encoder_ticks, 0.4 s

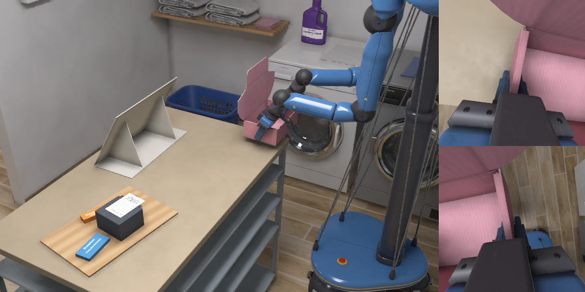R joints -37 3 94 -17 -79 44, 472 -1 48, 41 -5 -91, -11 -99 0, 13. L joints 5 -4 102 5 -73 -11, 501 233 48, 42 -5 -90, -11 -99 1, 13. Torso joints 826. Base. Camera -106 2054 1169, 34 -78 -52, -92 -40 -1
1631,2080,3119,1857,1149,2547,13,2103,1998,3208,2107,1218,1919,13,826,0,0,2048

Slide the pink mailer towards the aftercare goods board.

1627,2082,3118,1855,1148,2552,7,2107,1997,3209,2110,1218,1917,6,826,-2,7,2040
